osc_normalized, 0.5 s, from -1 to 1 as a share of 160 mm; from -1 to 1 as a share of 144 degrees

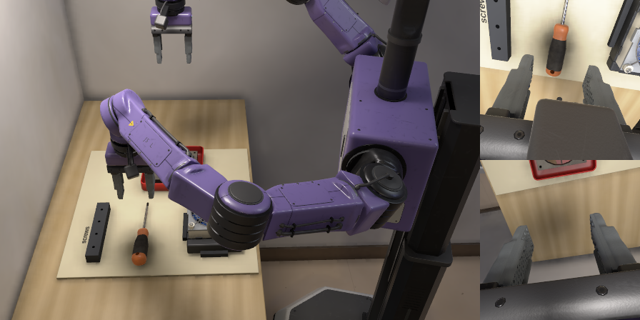R 570 -111 316, 0 0 -100, 97 25 0, 62. L 563 220 162, 0 -1 -100, -97 -24 0, 56. Camera 183 993 948, 15 -76 -64, -98 -21 2

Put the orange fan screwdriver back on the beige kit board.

[0.000, 0.000, 0.000, 0.000, 0.000, 0.000, -0.31, 0.000, -0.002, 0.029, 0.000, 0.000, 0.000, -0.18]
